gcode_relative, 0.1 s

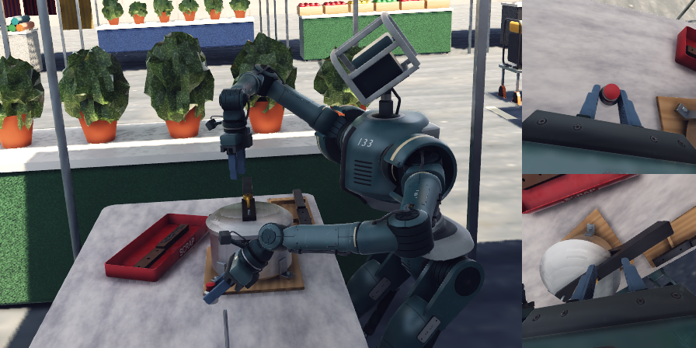R 411 -157 243, -1 0 -100, -64 -77 1, 44. L 597 220 80, 68 -30 -67, -40 -92 0, 31. Base. Camera 887 1584 793, -28 -91 -30, -95 31 -5

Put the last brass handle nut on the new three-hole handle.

T1 G91 G1 X1.4 Y-25.3 Z0.4 A0.2 B0.0 C6.4 S43.9
T2 G91 G1 X0.0 Y0.0 Z0.0 A0.0 B0.0 C0.0 S0.1
